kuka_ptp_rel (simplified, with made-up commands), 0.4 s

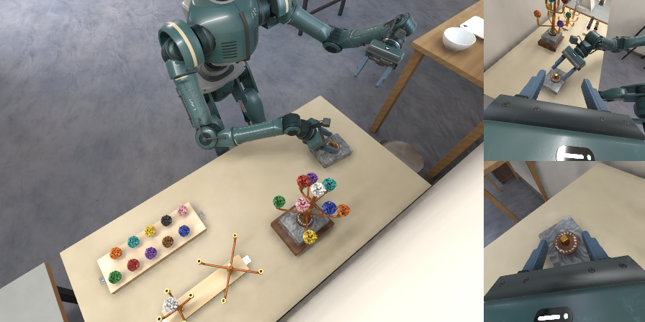R joints 44 14 -47 88 -133 56 -7, 568 52 77, 46 65 -61, 81 -58 0, 66. L joints 53 33 -10 82 -83 99 -48, 538 208 270, 14 -86 -49, -99 -16 1, 70. Torso joints 378. Base. Camera 834 -591 945, -42 33 -85, 65 76 -3

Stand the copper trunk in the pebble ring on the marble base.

R: PTP_REL {A1 -2.71, A2 8.87, A3 4.93, A4 13.30, A5 -2.93, A6 6.30, A7 10.29}
R: GRIP(34.2)
